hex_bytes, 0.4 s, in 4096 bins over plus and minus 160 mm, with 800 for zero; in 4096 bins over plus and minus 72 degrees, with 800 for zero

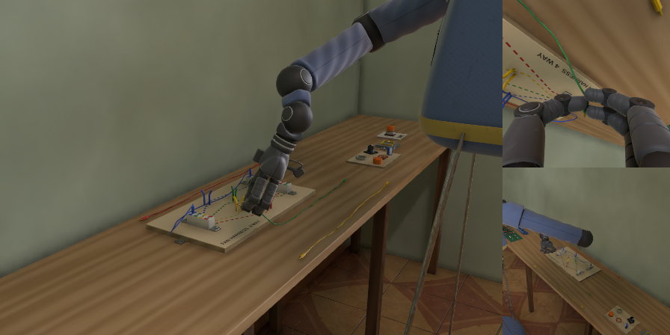R -9 509 1236, -45 89 -3, 9 1 -100, 0, tips 0 -11 158, 15 6 159, -15 11 160. Base. Camera 604, 0 31 95, 100 0 0

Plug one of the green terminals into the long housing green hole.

72A74274B79B6A8BD0FFF800800800800800800800800800800800800
